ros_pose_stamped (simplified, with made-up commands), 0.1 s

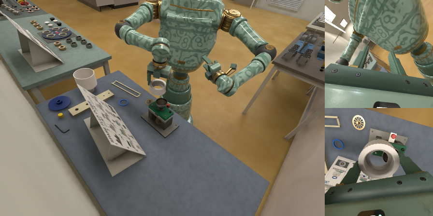R 510 -71 261, -1 -1 -100, 7 100 -1, 91. L 352 146 361, -82 -57 5, -27 31 -91, 50. Base. Camera 1162 80 792, -68 -12 -73, -25 97 7
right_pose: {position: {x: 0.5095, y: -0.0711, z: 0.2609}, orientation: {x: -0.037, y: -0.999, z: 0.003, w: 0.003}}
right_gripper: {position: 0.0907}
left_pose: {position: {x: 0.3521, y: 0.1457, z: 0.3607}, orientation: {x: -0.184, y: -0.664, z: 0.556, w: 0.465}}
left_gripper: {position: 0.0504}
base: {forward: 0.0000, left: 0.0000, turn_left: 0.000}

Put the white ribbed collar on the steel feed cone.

right_pose: {position: {x: 0.5132, y: -0.0684, z: 0.2433}, orientation: {x: -0.007, y: -1.000, z: -0.001, w: -0.001}}
right_gripper: {position: 0.0807}
left_pose: {position: {x: 0.3557, y: 0.1242, z: 0.3627}, orientation: {x: 0.003, y: -0.572, z: 0.547, w: 0.611}}
base: {forward: -0.0002, left: 0.0001, turn_left: 0.000}
